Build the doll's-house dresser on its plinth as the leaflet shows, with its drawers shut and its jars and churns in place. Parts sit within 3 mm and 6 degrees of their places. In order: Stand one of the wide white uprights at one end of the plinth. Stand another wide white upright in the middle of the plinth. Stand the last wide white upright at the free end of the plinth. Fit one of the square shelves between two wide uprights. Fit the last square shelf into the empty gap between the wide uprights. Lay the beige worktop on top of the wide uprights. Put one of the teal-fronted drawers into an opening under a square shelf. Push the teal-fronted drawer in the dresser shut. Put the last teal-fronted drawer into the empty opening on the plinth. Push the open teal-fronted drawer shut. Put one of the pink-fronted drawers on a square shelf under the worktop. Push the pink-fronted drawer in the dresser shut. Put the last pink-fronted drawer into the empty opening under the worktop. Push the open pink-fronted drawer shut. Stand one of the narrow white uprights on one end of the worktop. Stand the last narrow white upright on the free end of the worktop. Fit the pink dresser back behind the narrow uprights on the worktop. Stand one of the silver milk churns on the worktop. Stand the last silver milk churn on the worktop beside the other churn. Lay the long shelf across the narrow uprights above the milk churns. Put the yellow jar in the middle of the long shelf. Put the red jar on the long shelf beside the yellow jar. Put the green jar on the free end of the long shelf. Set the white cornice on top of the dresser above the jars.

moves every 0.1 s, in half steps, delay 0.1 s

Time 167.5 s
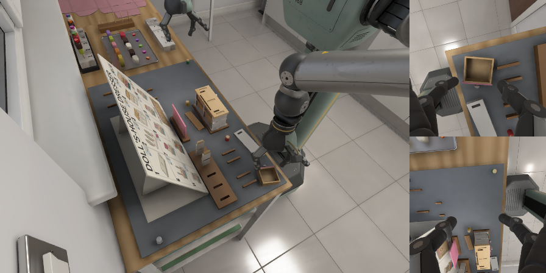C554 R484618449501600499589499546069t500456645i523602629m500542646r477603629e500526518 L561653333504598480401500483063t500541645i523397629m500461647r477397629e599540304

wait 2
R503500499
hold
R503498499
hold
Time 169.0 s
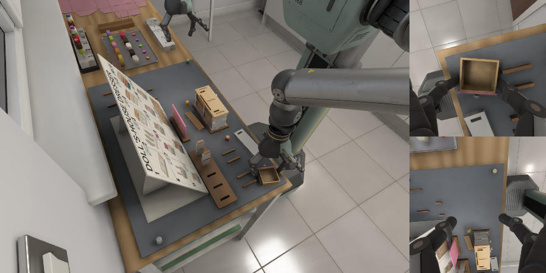C554 R485618449501600500588499547069t500456645i523602629m500542646r477603629e500526518 L561662333504598479401501484063t500541645i523397629m500461647r477397629e596549304

Lm500499500
hold
Lt500498500m500502500
Lt500495500m500505500
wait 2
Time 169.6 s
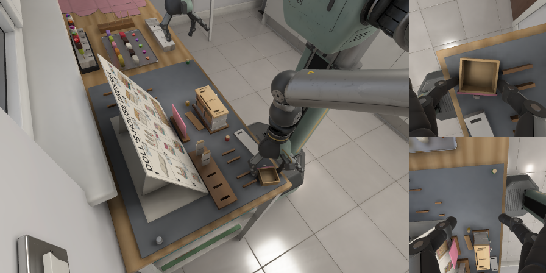C554 R485618449501600500589499547069t500456645i523602629m500542646r477603629e500526518 L561662333504598479401501484062t500540645i523397629m500461647r477397629e596549304

Lt500495500m500505500
Lt500495500
Lm500505500
Lt500495500m500505500
Lt500494500m500505500
Lm500505500
Lt500494499m500505500
Lt500494499m500505500
Lt500495499i500502501m500506499
Lt500492498i500506505m500513498r500503503
Lt500489497i500506505m500519496r500506505
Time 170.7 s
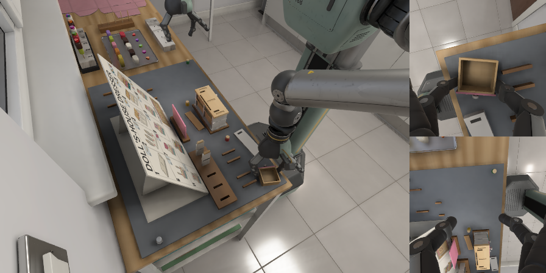C554 R485618449501600500588499547069t500456645i523602629m500542646r477603629e500526518 L561662333504598479401501484054t500535645i523397629m500463647r477397629e596549304

Li500506505m500518496r500506505
Lt500488497i500506505m500519496r500506505
Lt500489498i500506505r500506505
Li500507505r500506505
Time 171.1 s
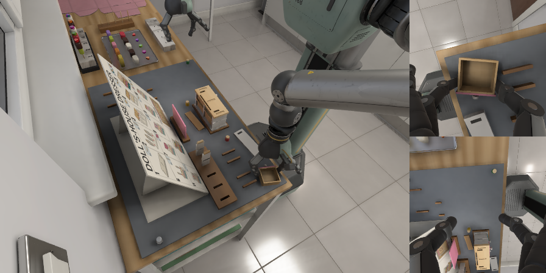C554 R485618449501600500588499547069t500456645i523602629m500542646r477603629e500526518 L561663333504598479401501484052t500534645i523404635m500464646r477403634e596549304

L502498501i500507504r500506504
L502486501i500507504r500504503
L503472504i500507504r500503502
L503464513501504498500i500507504r500504502
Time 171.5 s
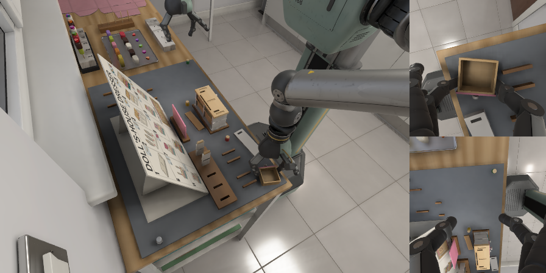C554 R485618449501600500589499547069t500456645i523602629m500542646r477603629e500526518 L561662333504598479401501484051t500534645i523412640m500465646r477410639e596548304

L500466527501512498500i500507504r500502501
L497468555505526496500r500502501
L495468580507538495500i500504502r500504502
L493466597507544495500
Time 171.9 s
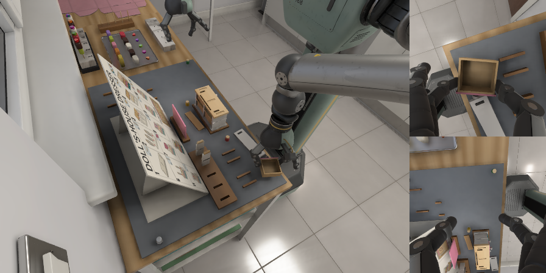C554 R485618449501600500589499547069t500456645i523602629m500542646r477603629e500526518 L561655339504598480400503494051t500534645i523420644m500465646r477413641e595544305

L493466602509548496500
L494466605510550494500r500503502e435474548
L489468605509552496500e434472554
L477472603509558496500e435480557
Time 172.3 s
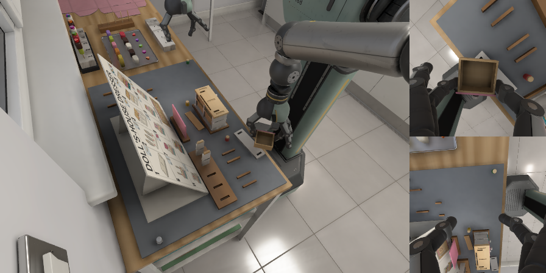C554 R485618449501600500589499547069t500456645i523602629m500542646r477603629e500525518 L559648361502599485404506529051t500534645i523422645m500465646r477417643e581539314

L464480601511564497500e440490555
L451488592510568498500i500501500r500499499e446498553
L444496584510570498500e452502550
L447500572509564500500e461504545
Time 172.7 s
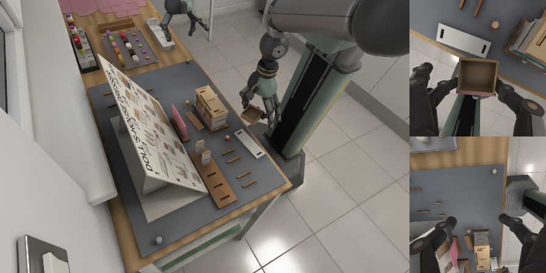C554 R485618449501600500588499547069t500456645i523602629m500542646r477603629e500525518 L550643382499600492429505570051t500534645i523422645m500465646r477419644e567536327

L453506557508552502500r500501500e470506536
L468516531505532503500
L483522507502514501500r500503501
L495516497r500503501
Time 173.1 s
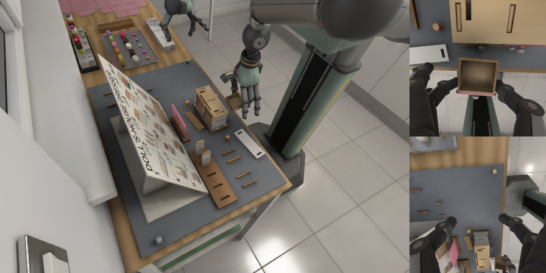C554 R484618449501600500588499547069t500456645i523602629m500542646r477603629e500526518 L540645395497600497460501592051t500534645i523423645m500465646r477419644e560537335

hold
hold
hold
L495500497499498502500
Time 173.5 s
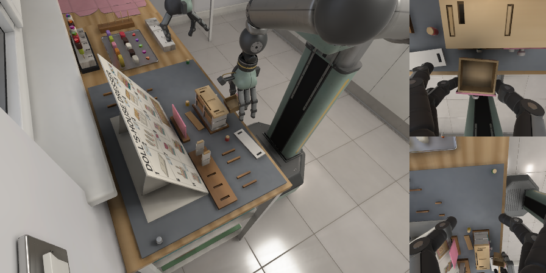C554 R485618449501600500588499547069t500456645i523602629m500542646r477603629e500526518 L539647395497600498462501592051t500534645i523423645m500465646r477422645e559539335

L487502495497498501500
L485504494
L488502494497500501500
L495498493
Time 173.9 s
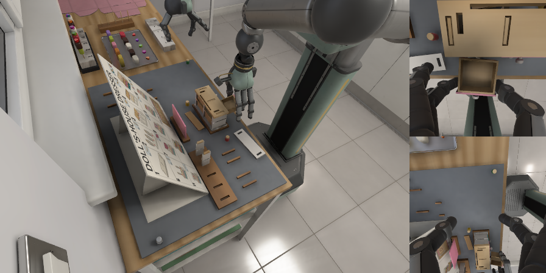C554 R484618449501600500589499547069t500456645i523602629m500542646r477603629e500526518 L536648394497600496461502592051t500534645i523423645m500465646r477422645e559539336

L503494495
L505494496
hold
L499500497498500504500
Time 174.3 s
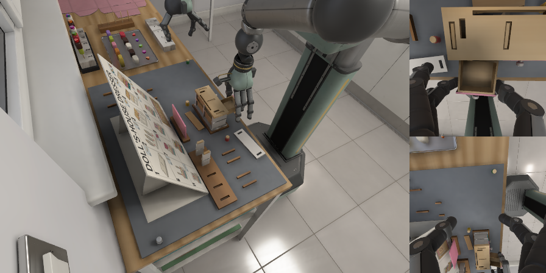C554 R485618449501600500589499547069t500456645i523602629m500542646r477603629e500526518 L536647393497600496461503592051t500534645i523423645m500465646r477422645e559539336

L497502496498500508500
L496504498495498513500
L496504498494494515500
L498502499495496509500
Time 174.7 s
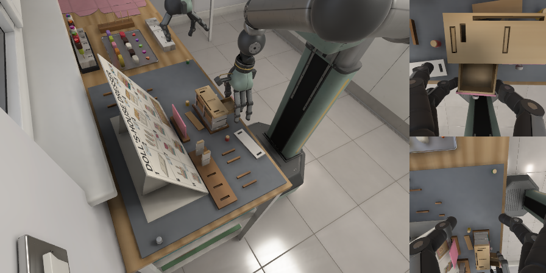C554 R485618449501600500589499547069t500456645i523602629m500542646r477603629e500526518 L534648392490599493460503591051t500534645i523423645m500465646r477422645e558539337

L502500501
hold
hold
hold
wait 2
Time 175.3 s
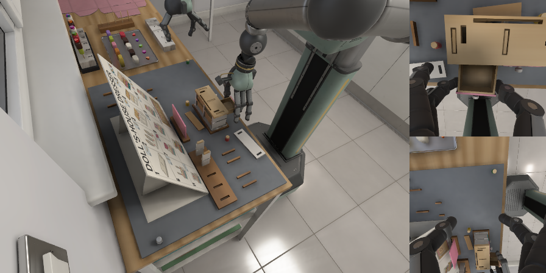C554 R485618449501600500588499547069t500456645i523602629m500542646r477603629e500526518 L534648392488599491459503591051t500534645i523423645m500465646r477422645e557539338

L504500497
hold
hold
hold
L498498499499496506500
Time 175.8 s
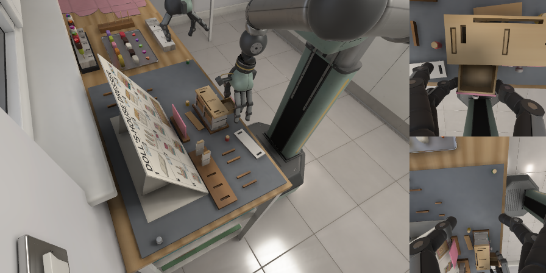C554 R485618449501600500588499547069t500456645i523602629m500542646r477603629e500526518 L534649392488599491459503591051t500534645i523423645m500465646r477422645e557539338

L495500497497492510500
L491500495498492508500
L488500496499494506500
L486500493498496504500
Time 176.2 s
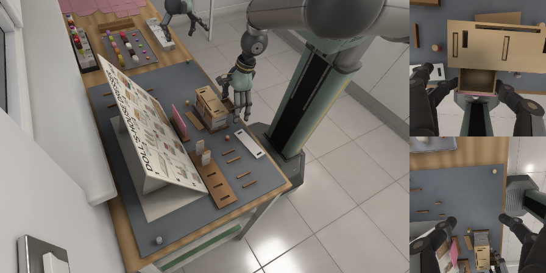C554 R485618449501600500588499547069t500456645i523602629m500542646r477603629e500526518 L532649391483598489454502589051t500534645i523423645m500465646r477422645e557539339

L485500490
L492498494499498502500
L499498497
hold
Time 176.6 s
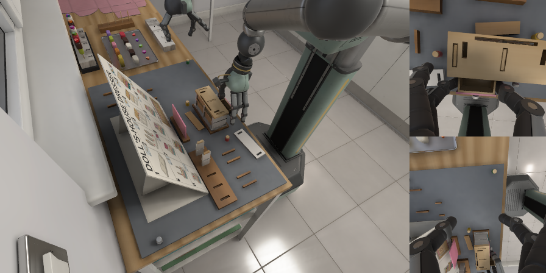C554 R484618449501600500589499547069t500456645i523602629m500542646r477603629e500526518 L529649390482598488453502588051t500534645i523423645m500465646r477422645e557539339

hold
Lt500494499m500509498
Lt500499500m500501500
Lt500501500m500499500
hold
Lt500501500m500499500
Lt500501500
Lt500506500i500498499m500495500r500498499
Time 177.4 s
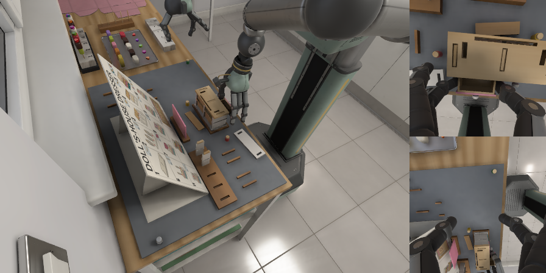C554 R485618449501600500589499547069t500456645i523602629m500542646r477603629e500526518 L529649390482598488453502588055t500535645i523423645m500462647r477422645e557539339

Lt500511500i500487493m500493500r500488494
Lt500509500i500486492m500494500r500486492
Lt500505500i500486492m500498500r500486492
Li500488492r500487491
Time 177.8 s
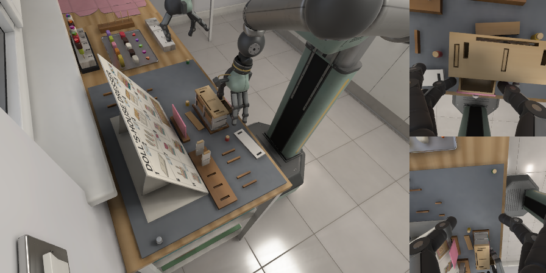C554 R485618449501600500588499547069t500456645i523602629m500542646r477603629e500526518 L529649390482598488453502588069t500543645i523412640m500457647r477411639e557539339

Li500490493m500501500r500489492
Li500491493r500492493
Li500494495
L510498503
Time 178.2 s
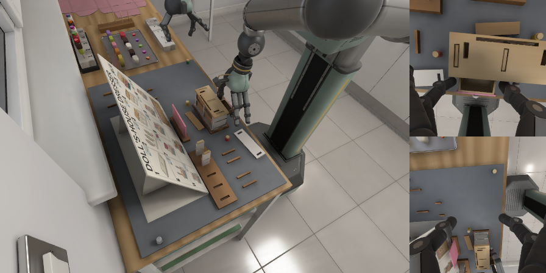C554 R485618449501600500588499547069t500456645i523602629m500542646r477603629e500526518 L529649390482598488453502588069t500544645i523400631m500457647r477400631e557539339

L524498510r500498499
L531500514i500499499
L534500513
L531500500
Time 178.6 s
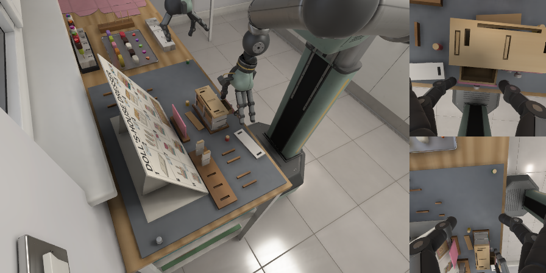C554 R485618449501600500588499547069t500456645i523602629m500542646r477603629e500526518 L533649392481598488453502588069t500544645i523398629m500457647r477397629e556539340

L528500481
L518502469
L508502471
L498500477
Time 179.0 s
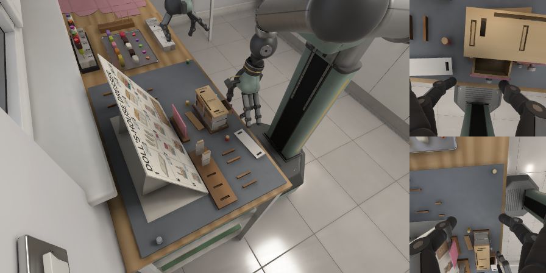C554 R485618449501600500589499547069t500456645i523602629m500542646r477603629e500526518 L538649388482598488453502588069t500544645i523398629m500457647r477397629e558539337

L486498484
L480498487
L481498488e505496494
L483498489e505494496
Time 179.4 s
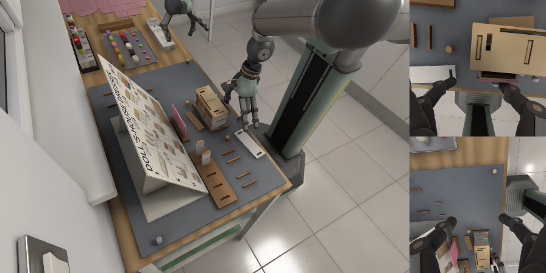C554 R485618449501600500589499547069t500456645i523602629m500542646r477603629e500526518 L535649385482598488453502588069t500544645i523398629m500457647r477397629e560540334

L487498491
L492498494
hold
hold
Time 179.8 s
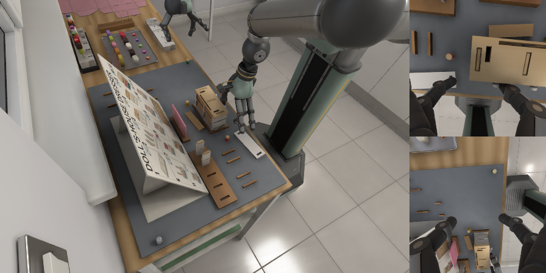C554 R485618449501600500589499547069t500456645i523602629m500542646r477603629e500526518 L532649383482598488453502588069t500544645i523398629m500457647r477397629e561539333

hold
L512492506
L523486512
L528482512
L526484511
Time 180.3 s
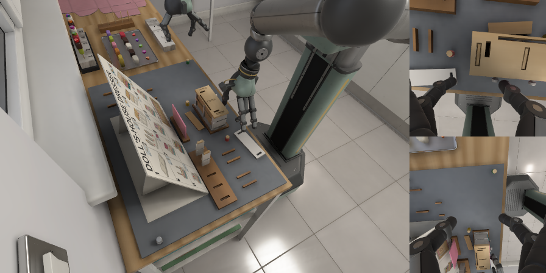C554 R484618449501600500589499547069t500456645i523602629m500542646r477603629e500526518 L534648385482598488453502588069t500544645i523398629m500457647r477397629e561538334

L517490506
hold
hold
hold
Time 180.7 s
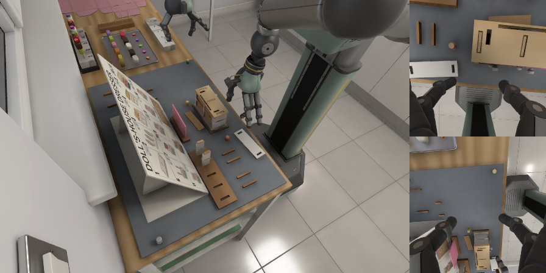C554 R485618449501600500589499547069t500456645i523602629m500542646r477603629e500526518 L537646386482598488453502588069t500544645i523398629m500457647r477397629e561536334

L497490496501500498500t500498500m500502500
L491476491501500494500t500495500m500505500
L481460484503500490500t500492500m500509500
L474452480503500486500t500489500m500511500
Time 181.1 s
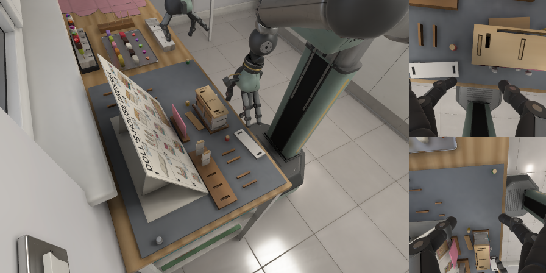C554 R485618449501600500588499547069t500456645i523602629m500542646r477603629e500526518 L536643385484598488453503588067t500543645i523398629m500459647r477397629e562535333

L462454474504500484500t500488500m500512500
L451462468505500482500t500488500m500512500
L440476463503500481500t500488500m500512500
L436492463501500485500t500488500m500512500
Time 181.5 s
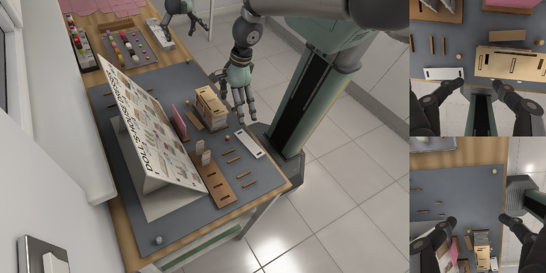C554 R485618449501600500589499547069t500456645i523602629m500542646r477603629e500526518 L528634380496600491453506588043t500532645i523398629m500471647r477397629e566530331

L439504466502500487500t500488500m500512500e475506527
L444514469502500487500t500487500m500512500
L456524475501500489500t500497499m500503499
L473534482502500492500t500494498i500503503m500509497r500502502
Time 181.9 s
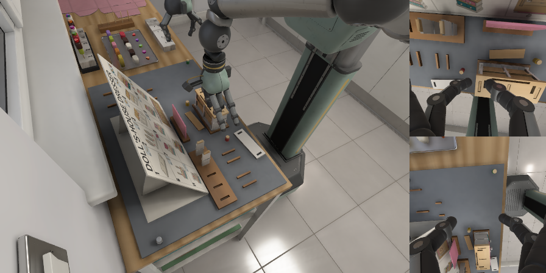C554 R484618449501600500588499547069t500456645i523602629m500542646r477603629e500525518 L514635373507599493454509588017t500519645i523398629m500485647r477397629e562531336

L491546486501500494500t500498500i500499500m500502500r500500499
L504558493503500495500t500496501m500503501
L511562497503500495500t500497501i500499499r500499499
L513558497502500496500t500498499m500504499r500498498
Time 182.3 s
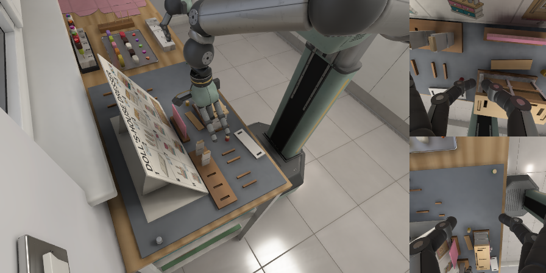C554 R485618449501600500589499547069t500456645i523602629m500542646r477603629e500525518 L511645370514599495454511588007t500515645i523397629m500489646r477399631e557539338

L509546500501500498500t500493497i500502502m500511495r500500499
L504528500t500499500i500498498m500499500r500496497
L504512500m500497501r500497498
Lr500497498
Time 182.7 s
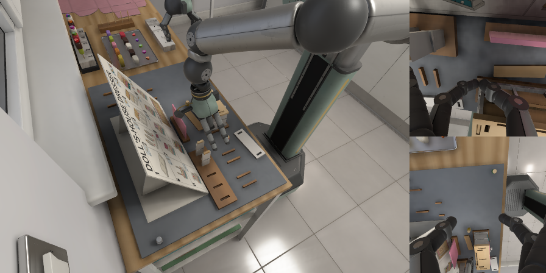C554 R485618449501600500588499547069t500456645i523602629m500542646r477603629e500525518 L512655370516599496455511588000t500511644i523400631m500495644r477402633e555545339

Lr500497497
hold
L503502499
L503514499r500497497
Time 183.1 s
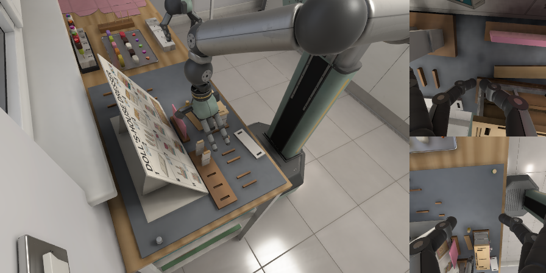C554 R485618449501600500589499547069t500456645i523602629m500542646r477603629e500525518 L512655370516599496455511588004t500512645i523399631m500490646r477400631e555546339

L503528499501498498500
L503532499
L501528503
L499518506
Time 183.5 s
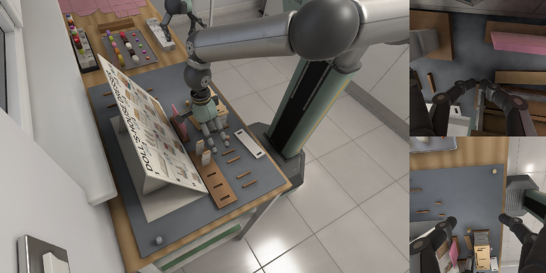C554 R485618449501600500589499547069t500456645i523602629m500542646r477603629e500525518 L512660370517599496454511588004t500512645i523399631m500490646r477400632e554549339

L495506511
L491504513
L489504517
L487502520t500505502
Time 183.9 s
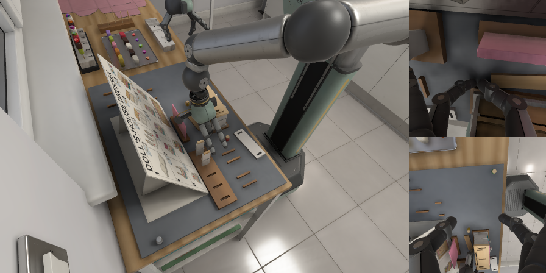C554 R485618449501600500588499547069t500456645i523602629m500542646r477603629e500525518 L511663372517599496454511588000t500508643i523399631m500490646r477400632e552551342

L485502524t500507503
L485500524t500508503
L483500525t500510504
L484502523t500510504
